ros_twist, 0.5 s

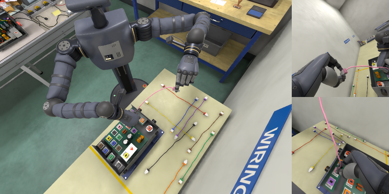R 501 25 147, -38 16 -91, 75 63 -20, 0, tips 16 40 126, 17 52 126, 6 45 63, -10 43 56, -22 42 51. L 529 231 370, 49 -39 -78, -64 45 -63, 4, tips 16 -32 124, 16 -58 125, 7 -45 62, -10 -43 56, -22 -42 50. Base. Camera 762 62 862, -44 6 -90, 30 95 -8

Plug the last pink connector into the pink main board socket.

right_twist: {linear: {x: -0.001, y: 0.001, z: -0.008}, angular: {x: 0.00, y: 0.00, z: 0.00}}
right_gripper: {position: 0.000}
right_thumb: {thumb_x: 0.000, thumb_y: 0.000, thumb_z: 0.000}
right_index: {index_x: 0.000, index_y: 0.000, index_z: 0.000}
right_middle: {middle_x: 0.000, middle_y: 0.000, middle_z: 0.000}
right_ring: {ring_x: 0.000, ring_y: 0.000, ring_z: 0.000}
right_little: {little_x: 0.000, little_y: 0.000, little_z: 0.000}
left_twist: {linear: {x: 0.000, y: 0.000, z: 0.000}, angular: {x: 0.00, y: 0.00, z: 0.00}}
left_gripper: {position: 0.000}
left_thumb: {thumb_x: 0.000, thumb_y: 0.000, thumb_z: 0.000}
left_index: {index_x: 0.000, index_y: 0.000, index_z: 0.000}
left_middle: {middle_x: 0.000, middle_y: 0.000, middle_z: 0.000}
left_ring: {ring_x: 0.000, ring_y: 0.000, ring_z: 0.000}
left_little: {little_x: 0.000, little_y: 0.000, little_z: 0.000}
cmd_vel: {linear: {x: 0.000, y: 0.000}, angular: {z: 0.000}}
